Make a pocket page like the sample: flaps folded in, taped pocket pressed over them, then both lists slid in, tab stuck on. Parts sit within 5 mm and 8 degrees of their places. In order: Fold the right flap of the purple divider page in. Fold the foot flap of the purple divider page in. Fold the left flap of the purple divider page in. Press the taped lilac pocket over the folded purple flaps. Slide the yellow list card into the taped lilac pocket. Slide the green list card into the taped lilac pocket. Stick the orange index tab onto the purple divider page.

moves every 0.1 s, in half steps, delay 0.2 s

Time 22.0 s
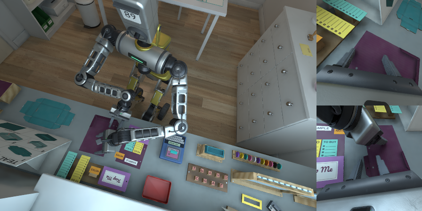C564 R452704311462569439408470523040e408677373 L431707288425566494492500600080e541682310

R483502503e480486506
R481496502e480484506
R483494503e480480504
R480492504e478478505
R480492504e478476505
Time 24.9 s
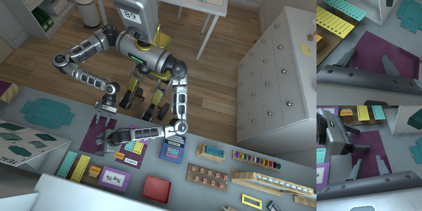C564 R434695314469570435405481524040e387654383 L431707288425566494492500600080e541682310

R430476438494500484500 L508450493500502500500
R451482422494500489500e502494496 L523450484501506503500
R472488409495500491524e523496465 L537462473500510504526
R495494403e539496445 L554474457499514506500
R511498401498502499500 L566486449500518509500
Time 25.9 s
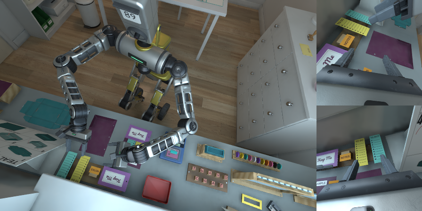C564 R416687269482569430403500525064e399652372 L454694271420560510512499599106e553676308

R509530443 L525504432501510503500
R503530466 L504506435499506502500
R503522484 L492508441
L491508458
L494506475
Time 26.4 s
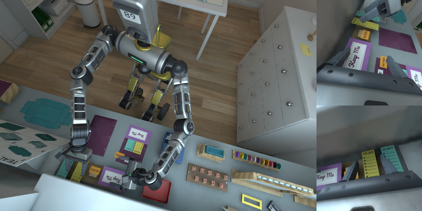C564 R417692253481568430403500526064e415654363 L462694254419555519523500597106e544671305

R503502499 L499504488
L500502496
hold
hold
hold
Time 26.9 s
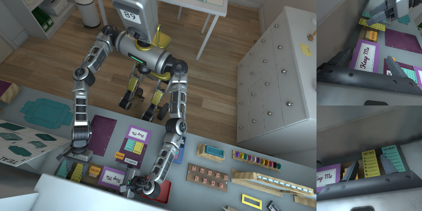C564 R418694252481568429403500526064e417655362 L461695248419556519523500597106e534667304

hold
hold
R501500498
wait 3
R499508502 L499506502
R498516504 L499512502
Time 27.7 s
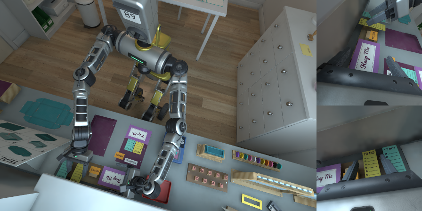C564 R418694252481568429403500526064e418655362 L461695248419556519522500597106e534667304

R497520501 L499512502
R498514499 L500510500
R500508500
L500502500
hold
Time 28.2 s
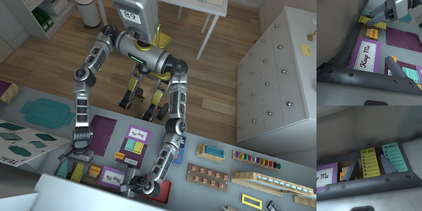C564 R418698252481568429403500526064e418656362 L461698248419556519522500597106e534668304

hold
R500500500500500500480 L500500500500500500473
hold
hold
hold
R500498500 L500498500
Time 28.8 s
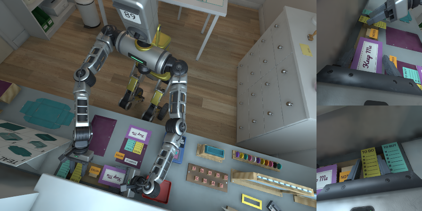C564 R418698252481568429403500526045e418656362 L461698248419556519522500597082e534668304

R500490500 L499492502
R502480505 L502486505
R506476520 L507486519
R506478538 L510490536
R500482562 L510494558
R493486581499500502500 L508494572
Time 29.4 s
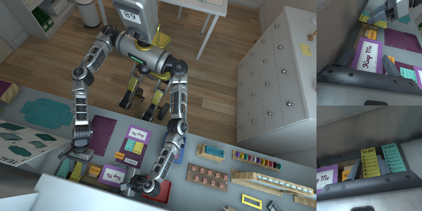C564 R418694254481568429403500526045e414655364 L461695250419556518522500597082e538669304

R481488593497498501500 L491496584500500500500
R469488598498496499500 L470498592
R465490592498498499500 L456500594500500500500
R470492577497498501500 L452500592
R479496554e459490549 L451502590
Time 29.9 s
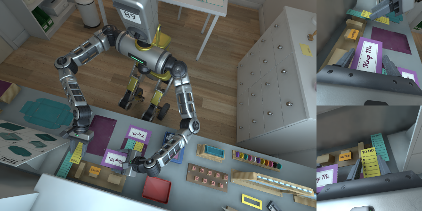C564 R415690276481567428403500525045e390654379 L460694271419556518522500598082e556677309

R486498533e477490529 L448502591502500501500
R494498517 L450502592
L451500590500498500500
L452504588
L451502585
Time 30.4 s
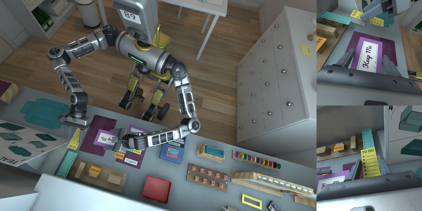C564 R410688290482566427403500524045e380653391 L446694296419556517521500598082e557680311

L459510573
L468518558
L480522537
L490520517
L498514504
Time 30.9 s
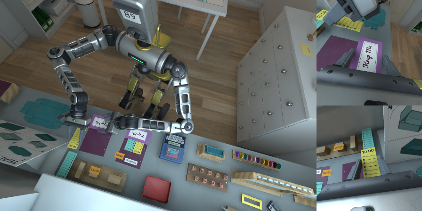C564 R410688290482566427403500524045e381653391 L435697318419556517520500598082e549684312

L500506500
hold
hold
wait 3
R497500501
hold
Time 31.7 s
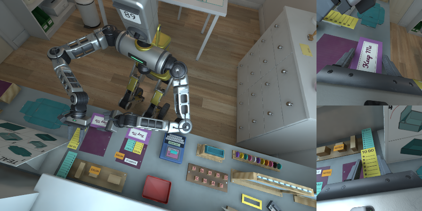C564 R410688290482566427403500524045e381653391 L433700320419556517520500598082e548686312

hold
hold
L501512498
L501524498
L501526498
L500522500
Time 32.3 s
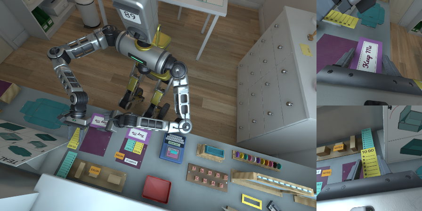C564 R410688290482566427403500524045e380653391 L434701320419556517520500598082e548686313

L500520500
L500516500
L500510500
L500506500500500500514
hold
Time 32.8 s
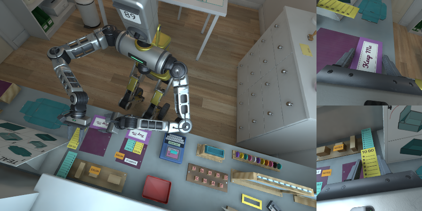C564 R410688290482566427403500524045e380653391 L434707320419556517520500598082e549688314

hold
hold
hold
L500496500
L500488500501502498500
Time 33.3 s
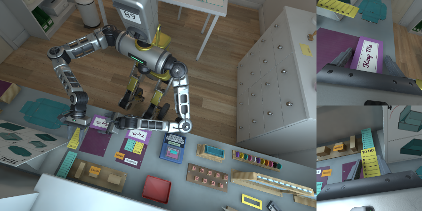C564 R410688290482566427403500524045e380653391 L433707319418555517520501598096e549689314

L500482500
L500482500500502500500
L500488500500502500500
hold
hold
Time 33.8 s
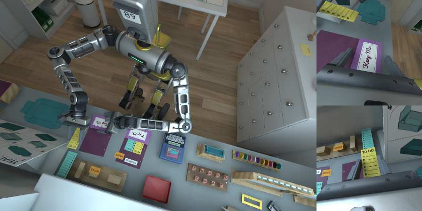C564 R410688290482566427403500524045e380653391 L434704319419556518521500598096e549687313

L500500500500500500460
hold
hold
hold
L500502500
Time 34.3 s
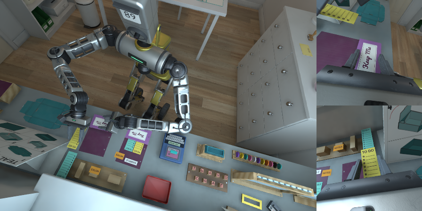C564 R410688290482566427403500524045e380653391 L434703319419556518522500598056e549687313

L500510500
L500518500
L500522500
L500522500
L502520501
hold
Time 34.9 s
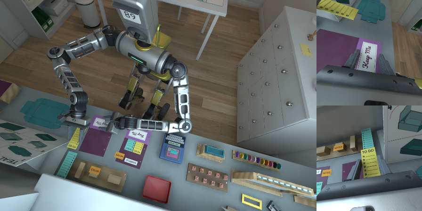C564 R410688290482566427403500524045e380653391 L433706319418555518522500598056e549688314

hold
L502510501
L503500499
L503478493
L503458484499500497500
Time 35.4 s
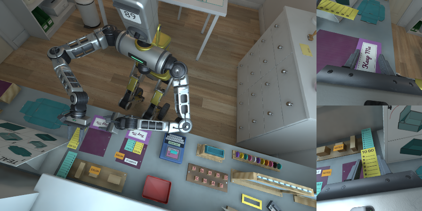C564 R410688290482566427403500524045e380653391 L433706320418554518522500598056e549688314

L505460465499500497500
L511476443500498496460
L515486421499498493460
R501500498 L518494409497498492460
R509504495 L519498403499498493477
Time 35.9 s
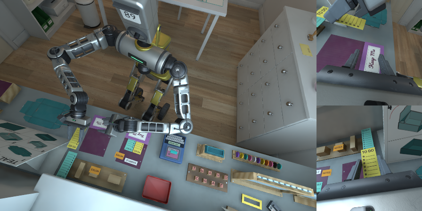C564 R410688290482566427403500524045e380653391 L435698312420557518521500598054e549684311

R520506494498498499500 L520498401499498493500
R536512488 L517496407499498493500
R555518482497498501500 L517498413498498495500
R571526476 L513510431498498495500
R580532476497498501500 L508520451498498495500
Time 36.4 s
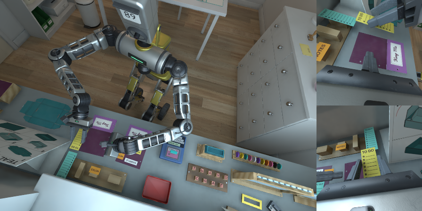C564 R416690288483565426403500523045e384655386 L440697283424563516520499598000e544676307

R568538483496498500500 L504522473
R548544492 L500520491
R525536499 L498512499
R510524502
R501514503
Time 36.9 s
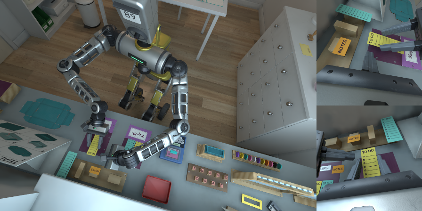C564 R433700283483563424402500522045e393662378 L442702274426565514519500598000e541676307

hold
hold
hold
L496508503
L490518506
R501506503 L489524508
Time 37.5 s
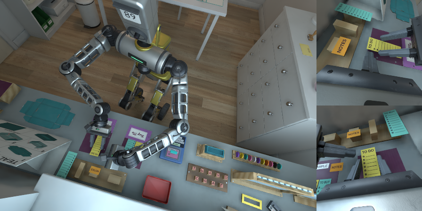C564 R433702283483563424402500522045e393663378 L442702274426565514519500598000e541677307

R501514507e496502505 L490522506
R500518513e495504506 L494522504
R500514518497502501500e495506506 L497520501
R503510521 L501516503
R505508522 L501516503
